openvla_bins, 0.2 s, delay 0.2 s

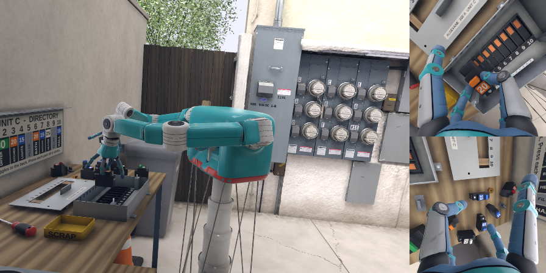R -525 46 1398, -51 86 5, -54 -37 75, 55, tips 0 -34 123, 90 0 114, 0 34 123, -92 0 112. L -414 146 1107, -27 92 28, 7 -27 96, 18, tips 0 15 122, 76 0 122, 0 -16 122, -76 0 122. Base. Camera 521, 9 -98 -17

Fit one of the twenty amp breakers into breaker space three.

128 128 128 128 128 128 111 128 128 128 128 128 128 128 128 128 128 128 128 128 134 125 131 129 128 6 128 128 128 128 128 128 128 128 128 128 128 128 128 128 128
